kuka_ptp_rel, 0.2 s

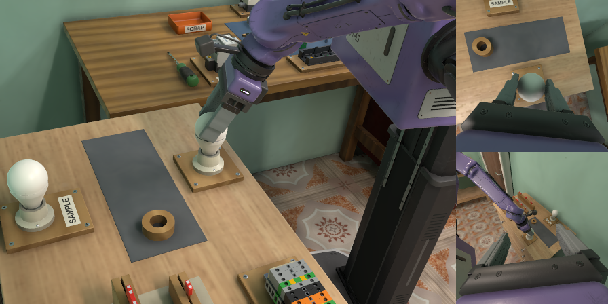R joints 117 62 119 123 97 75 -19, 365 -68 431, 43 76 -48, 90 -36 24, 94. L joints 149 33 37 125 86 50 52, 485 131 107, 44 -9 -89, -19 -98 0, 53. Torso joints 782. Camera 682 852 626, -25 -75 -61, -97 25 9

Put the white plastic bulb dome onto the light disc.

R: PTP_REL {A1 0.04, A2 0.04, A3 0.05, A4 0.06, A5 0.02, A6 0.02, A7 0.05}
L: PTP_REL {A1 0.10, A2 0.04, A3 0.01, A4 0.13, A5 -0.06, A6 0.01, A7 0.13}
L: GRIP(64.2)
